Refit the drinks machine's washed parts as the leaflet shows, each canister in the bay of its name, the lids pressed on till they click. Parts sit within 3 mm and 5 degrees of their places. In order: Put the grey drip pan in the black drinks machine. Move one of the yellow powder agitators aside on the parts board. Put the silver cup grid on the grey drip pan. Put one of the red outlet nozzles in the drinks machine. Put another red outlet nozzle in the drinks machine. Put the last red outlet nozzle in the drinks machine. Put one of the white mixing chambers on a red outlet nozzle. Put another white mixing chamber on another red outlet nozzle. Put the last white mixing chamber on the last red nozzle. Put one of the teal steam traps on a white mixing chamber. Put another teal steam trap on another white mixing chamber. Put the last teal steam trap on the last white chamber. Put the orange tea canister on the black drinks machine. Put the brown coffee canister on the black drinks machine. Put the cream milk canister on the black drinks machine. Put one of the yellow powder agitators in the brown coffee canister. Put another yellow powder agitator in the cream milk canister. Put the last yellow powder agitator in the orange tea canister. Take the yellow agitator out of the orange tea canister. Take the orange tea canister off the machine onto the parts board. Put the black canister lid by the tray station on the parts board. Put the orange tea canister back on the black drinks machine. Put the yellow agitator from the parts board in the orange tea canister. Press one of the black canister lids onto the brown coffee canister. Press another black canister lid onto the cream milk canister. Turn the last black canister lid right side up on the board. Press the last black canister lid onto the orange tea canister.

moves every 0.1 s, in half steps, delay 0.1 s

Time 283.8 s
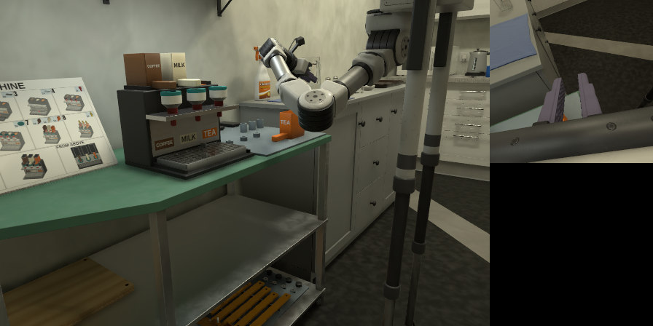C516 R561518597572541556562500421020e545536489

R530464488521514472500
R530466488520514470500
R527470487518514471500
R524474489514510476500
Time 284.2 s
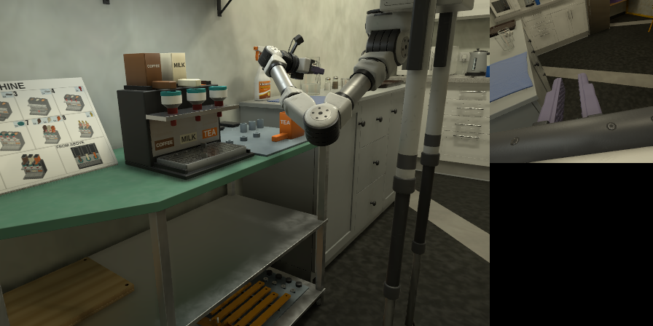C516 R567512595582520554555500416020e549544491

R517480490511508482500
R510490494506504490500
R503498498503502496500
hold
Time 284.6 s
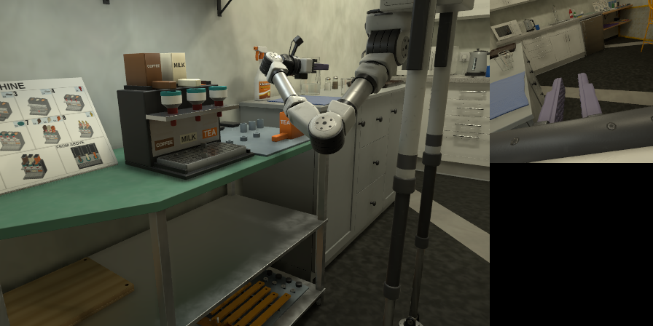C516 R570509593586507551551500414020e553550493

hold
B498498498
B495492494
B490483488
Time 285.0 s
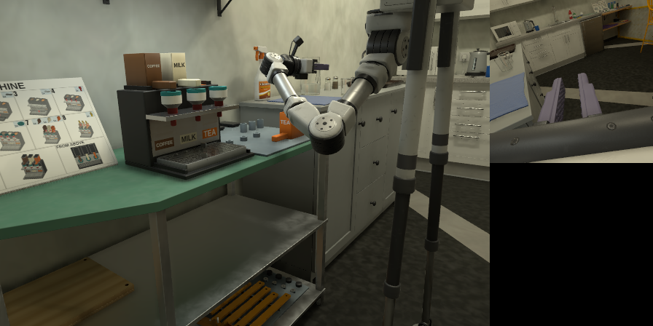C516 R571509594586507550550500413020e554550495

B484474482
B480468477
B478464474
B477463473
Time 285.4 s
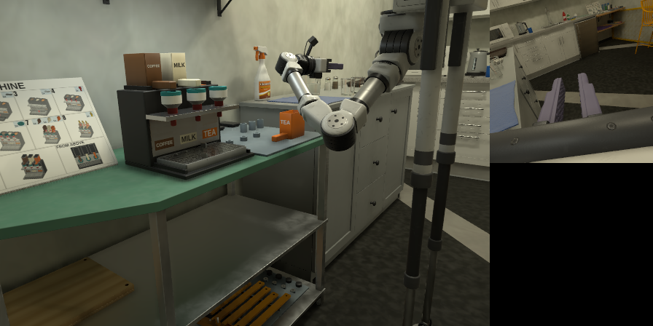C516 R591509604589507545545500411020e567550506

B477464474
B479467476
B483473480
R498500501 B488480485
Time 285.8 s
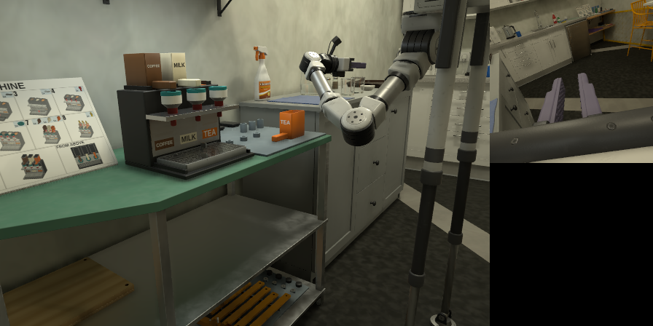C516 R614509614592507538538500408020e583550518

B494489492
hold
hold
hold
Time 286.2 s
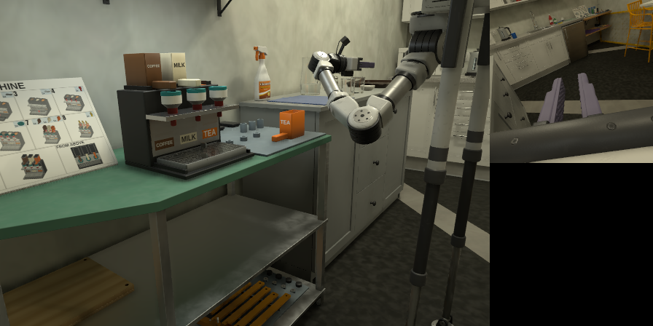C516 R618509616593507537537500407020e586550520

hold
hold
hold
hold
hold
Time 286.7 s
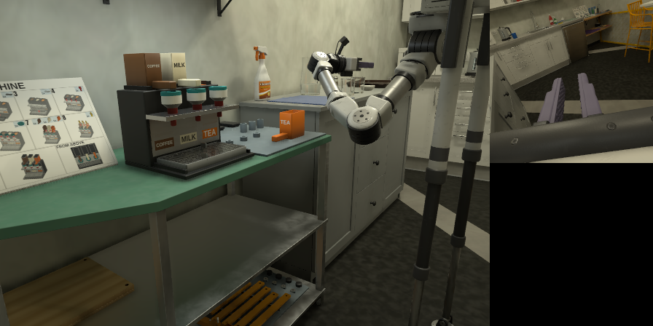C516 R618509616593507537537500407020e586550520

R500498500
R501494502498502501500
R504490503e490496510
R505484502499504503500e488496516
R506480503499504503500e484494520
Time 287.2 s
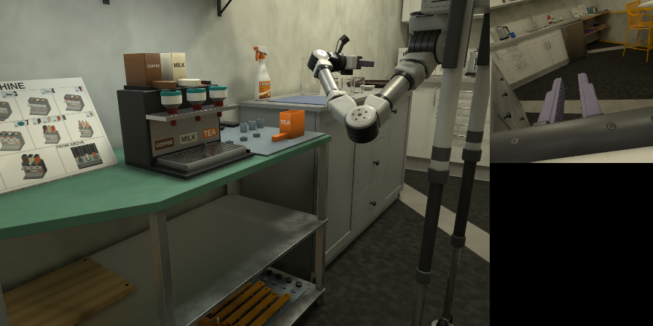C516 R619507616593508535535500406020e584549522

R509476504497506504500e477488524
R510472506496506505500e474488528
R514466504496508505500e473486533
R516462505497508504500e471486539
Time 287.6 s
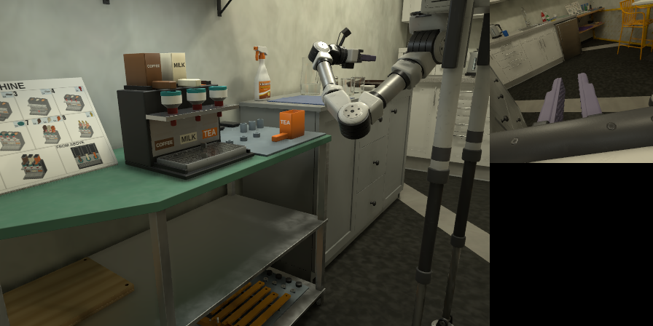C516 R621501617594512530531498405020e579546528

R520458503498510505500e470484544
R522452502497510506500e469480552
R525448500497512506500e469480559
R531444499498512505500e470480565
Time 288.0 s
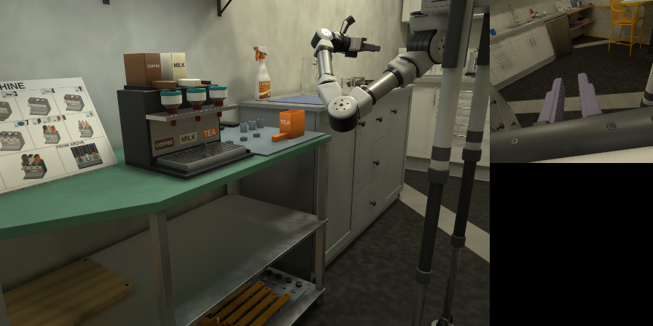C516 R626491618596517523524498403020e572542538

R534442495498512505500e473478570
R538438490500514504500e476476575
R541436484500516504500e480474582
R543434478500516504500e484474589
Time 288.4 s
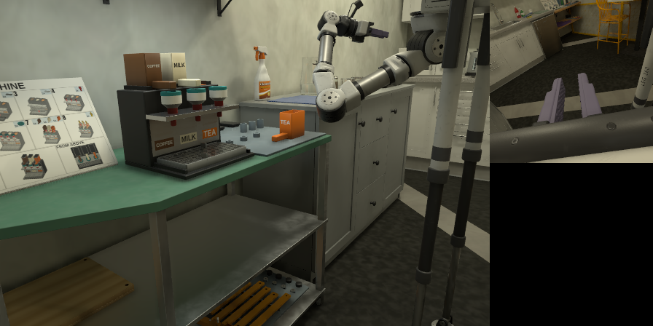C516 R633479616597521515515498401020e568538550

R543432471502516503500e489474591
R544432464504518503500e496472599
R543434458504520503500e503472604
R541436450504520503500e509470607
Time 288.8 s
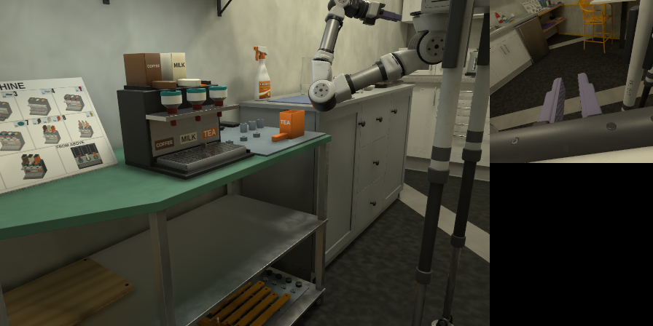C516 R643463609597525501501500400020e565530574

R538438442504522500500e518470607
R533442436504522500500e526472607
R524446429505524497500e537472608
R517450424505524497500e543472606
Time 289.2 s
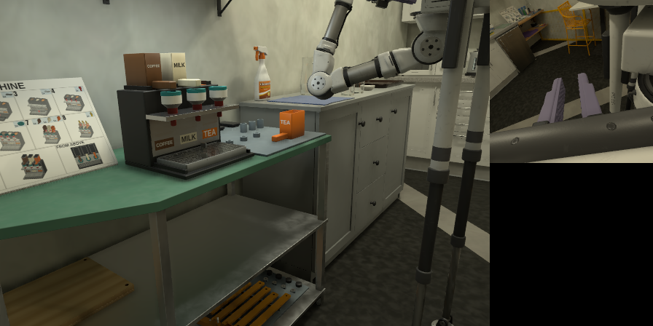C516 R650451595596525487486504401020e570523596

R509456422504524495500e554470605
R499464420503526494500e564474602
R488472422505528493500e569474594
R478478423505528493500e573476590
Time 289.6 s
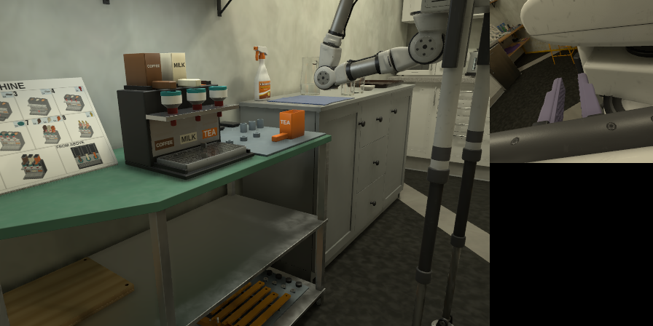C516 R650443579593523471468509406020e583517617

R470484425502528492500e579476584
R462492432501528490500e587476577
R455500440501530490500e592476570
R450506448501530490500e595476564
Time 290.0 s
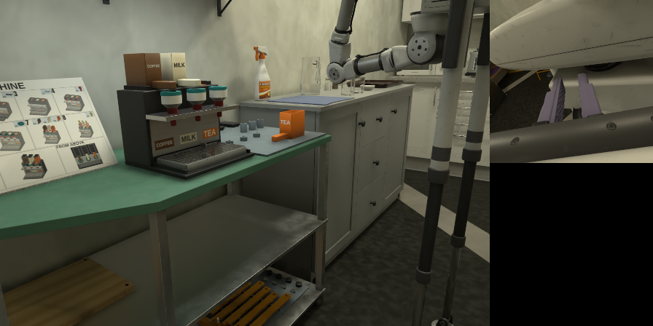C516 R642441564587517453451513414020e600512633

R446512457500530491500e595478555
R444518465500528491500e595478547
R442524475500528491500e596480540
R443528484498528492500e596478533
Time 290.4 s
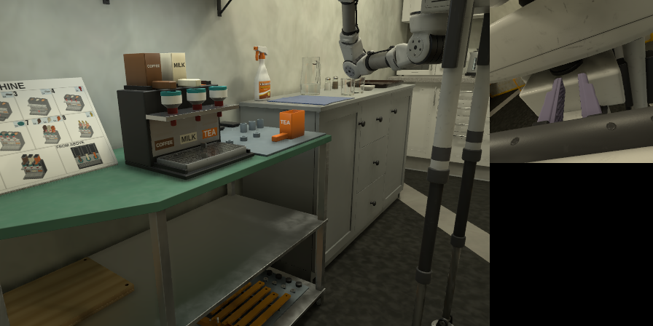C516 R631445557577511437436517425020e619507642

R445530492498528492500e593482526
R449530499498526492500e590484521
R454532503498526492500e586482514
R458532507496524493500e584484510
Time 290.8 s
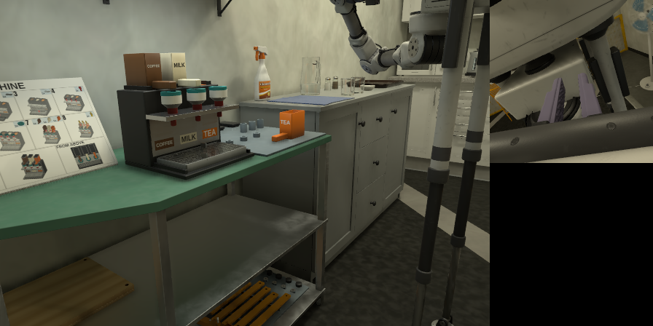C516 R619451556564506423424520438020e638504647

R463532512497522495500e575488506
R467532514497522495500e566486500
R469530515497520495500e564486499
R477528515498518497500e558486497
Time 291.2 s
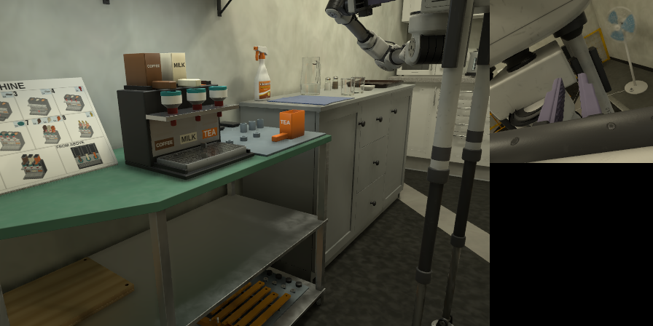C516 R612458559551501414416522450020e653502647

R481526515498514497500e546492497
R485522513498512497500e539494496
R488518511498510497500e532494496
R491514509499508498500e523496496
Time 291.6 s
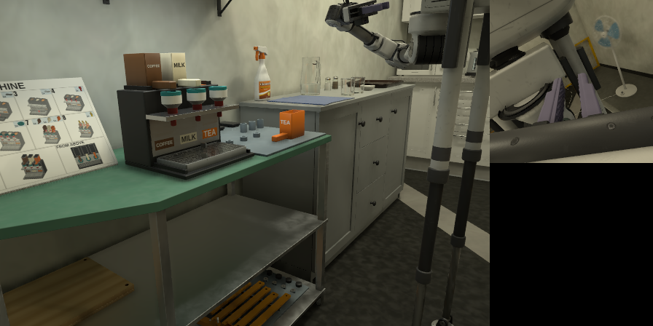C516 R609463562543498410413524458020e661500646

R494510506500506500500e517496497
R496506505500504500500e511498499
Re506496499
hold
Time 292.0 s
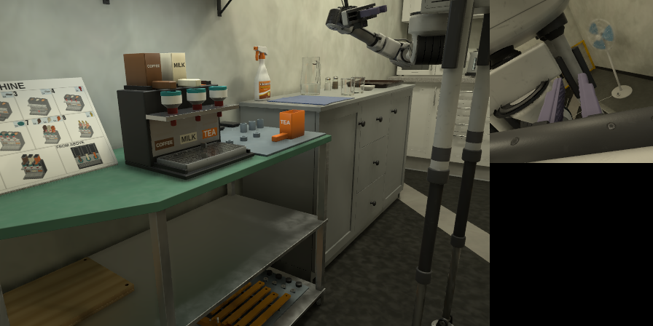C516 R608464563540498409411524460020e664500646

hold
hold
R480518502507506501500
R461538504515514498500
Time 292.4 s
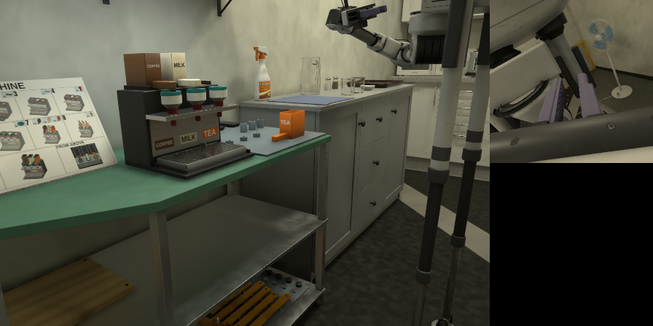C516 R607466563539499408411525462020e664499646

R441554505522520499500
R429566508527522499500e495468503
R423572509530524500500e492462502
R423574513530526500500e491464500
